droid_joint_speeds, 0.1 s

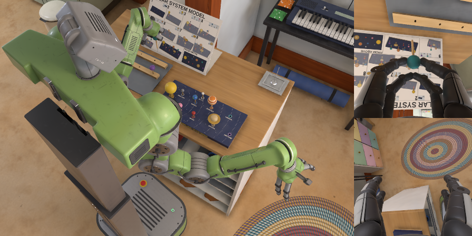R joints 52 -11 56 84 132 132 -94, 378 -574 1076, 26 -33 -91, -96 6 -29, 126, tips 18 -74 147, 18 74 147, -18 74 147, -18 -74 147. L joints 17 9 24 92 140 117 49, 603 360 1043, 48 16 -86, -27 96 3, 23, tips 19 21 146, 18 -19 146, -18 -4 145, -18 6 145. Torso joints 813. Base. Camera -215 -575 2260, 36 37 -85, 67 -74 -3

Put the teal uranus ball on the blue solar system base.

[0.00, 0.00, 0.00, 0.00, 0.00, 0.00, 0.00, 0.00, 0.000, 0.000, 0.000, 0.000, 0.000, 0.000, 0.000, 0.000, 0.000, 0.000, 0.000, 0.000, -0.42, -0.12, 0.08, 0.11, -0.03, 0.12, -0.09, 0.93, 0.000, 0.000, 0.000, 0.000, 0.000, 0.000, 0.000, 0.000, 0.000, 0.000, 0.000, 0.000, 0.000, 0.000, 0.000, 0.00]
